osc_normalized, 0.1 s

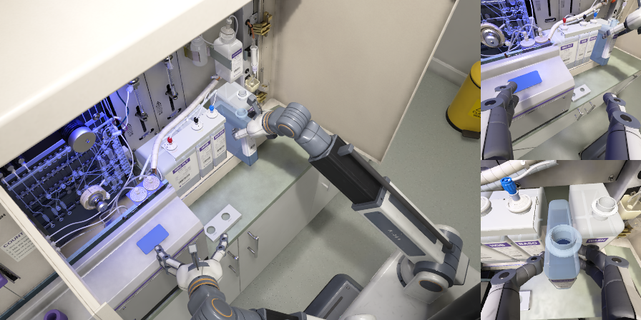R 665 -34 244, 71 -1 -71, -1 -100 0, 34, tips 0 -25 144, 12 26 147, -12 26 146. L 478 322 294, 73 -40 -55, -51 -86 -5, 126, tips 0 75 145, 12 -74 147, -12 -74 147. Camera 128 508 1208, 40 -39 -83, -72 -70 -1

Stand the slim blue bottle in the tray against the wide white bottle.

[0.011, -0.002, -0.026, 0.000, 0.000, 0.000, 0.69, 0.000, 0.000, 0.000, 0.000, 0.000, 0.000, 0.000, 0.000, 0.000, 0.000, 0.000, 0.000, 0.000, 0.000, 0.000, -1.00, 0.000, 0.000, 0.000, 0.000, 0.000, 0.000, 0.000, 0.000, 0.000]
